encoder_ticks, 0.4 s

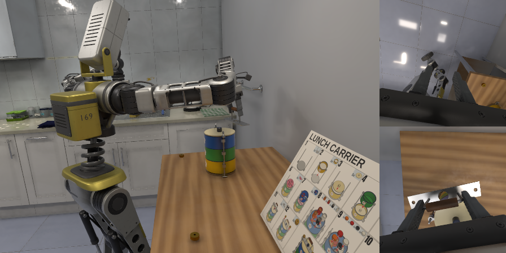R joints 95 60 -79 96 -96 100 -117, 484 -341 252, 17 -10 -98, -48 -88 0, 76. L joints 104 73 -76 128 110 -108 104, 310 280 279, 1 0 -100, 72 -70 0, 43. Torso joints 458. Base. Camera -495 -996 481, 70 67 -24, 68 -73 -6
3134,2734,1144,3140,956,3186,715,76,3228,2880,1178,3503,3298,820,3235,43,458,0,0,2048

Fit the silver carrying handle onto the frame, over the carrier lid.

3133,2738,1145,3141,957,3185,717,66,3227,2879,1178,3503,3297,820,3236,43,458,0,0,1910
